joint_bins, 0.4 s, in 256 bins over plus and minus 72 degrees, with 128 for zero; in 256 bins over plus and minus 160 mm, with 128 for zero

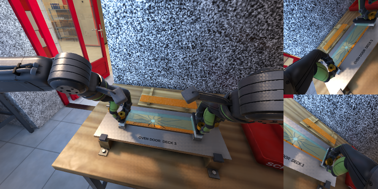R joints 141 42 -114 135 87 -74 93, 373 -130 132, -1 0 -100, 100 -5 -1, 19, tips 16 30 124, 24 64 125, 6 63 125, -10 40 59, -21 40 54. L joints 127 56 -101 135 87 -71 62, 373 138 132, -1 1 -100, -94 35 1, 18, tips 15 -29 124, 23 -61 125, 6 -64 125, -10 -40 61, -21 -40 56. Torso joints 296. Base. Camera 107 16 430, 79 15 -59, 18 -98 0

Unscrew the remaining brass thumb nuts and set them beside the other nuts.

115 152 133 120 147 157 30 11 128 132 126 127 126 127 128 126 128 128 128 127 128 128 127 139 98 119 123 134 95 209 8 128 128 128 128 128 128 128 128 128 128 128 126 128 128 126 128 128 128 128
